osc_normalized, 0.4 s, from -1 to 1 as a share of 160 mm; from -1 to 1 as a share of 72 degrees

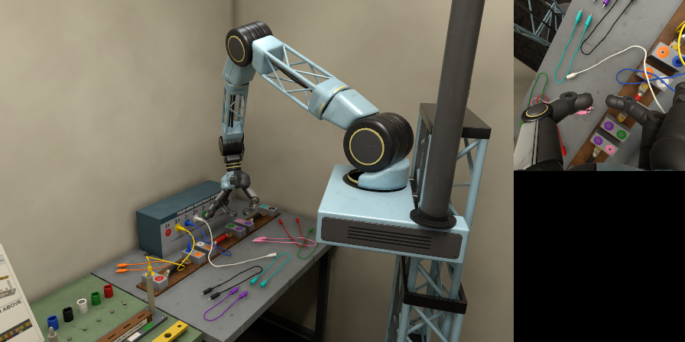R 541 -337 157, -23 28 -93, 96 20 -18, 20, tips 0 -23 158, 30 125 157, 0 20 160, -30 124 157. Base. Camera 78 1042 832, 26 -91 -32, -96 -28 1

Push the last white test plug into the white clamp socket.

[-0.374, 0.045, -0.151, -0.229, 0.064, -0.425, 0.74, 0.000, 0.000, 0.000, 0.000, 0.000, 0.000, 0.000, 0.000, 0.000, 0.000, 0.000, 0.000, 0.000, 0.000, 0.000]
